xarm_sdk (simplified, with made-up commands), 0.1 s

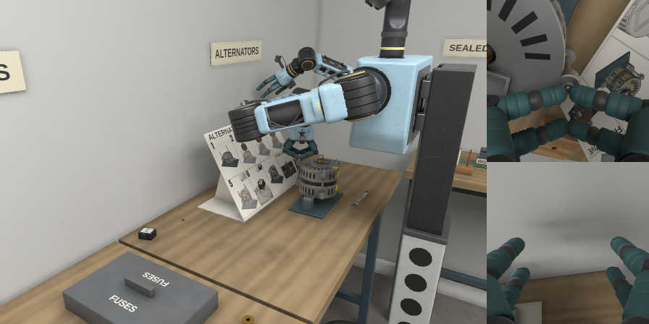R 586 -301 330, 78 -9 -61, -11 -99 0, 87, tips 19 -52 131, 19 52 131, -19 52 131, -19 -52 131. L 327 -59 142, 8 -15 -99, 90 43 1, 1, tips 19 9 109, 19 -9 109, -19 -6 108, -19 6 108. Base. Camera -151 1065 565, 50 -79 -34, -85 -53 0
right.set_servo_cartesian([585.7, -301.5, 330.0, -179.9, -52.2, -6.6])
right.set_gripper_position(662)
right.move_thumb(18.7, -51.6, 130.9)
right.move_index(18.6, 51.6, 131.4)
right.move_middle(-18.6, 51.8, 131.4)
right.move_ring(-18.6, -51.7, 131.3)
left.set_servo_cartesian([326.6, -58.8, 141.5, 179.5, 9.8, 115.4])
left.set_gripper_position(8)
left.move_thumb(18.6, 8.6, 108.9)
left.move_index(18.6, -8.5, 108.6)
left.move_middle(-18.6, -6.2, 107.8)
left.move_ring(-18.6, 5.8, 107.9)
base.move(0.0, 0.0, 0.0)

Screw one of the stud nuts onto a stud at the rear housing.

right.set_servo_cartesian([585.7, -301.4, 330.0, -180.0, -52.2, -6.5])
right.set_gripper_position(659)
right.move_thumb(18.7, -51.8, 130.9)
right.move_index(18.6, 52.1, 131.4)
right.move_middle(-18.6, 51.7, 131.4)
right.move_ring(-18.6, -52.5, 131.1)
left.set_servo_cartesian([314.2, -59.7, 140.1, 179.6, 9.7, 77.9])
left.set_gripper_position(0)
left.move_thumb(18.6, 3.7, 105.9)
left.move_index(18.6, -1.5, 104.6)
left.move_middle(-18.6, -1.3, 105.1)
left.move_ring(-18.6, 2.0, 104.4)
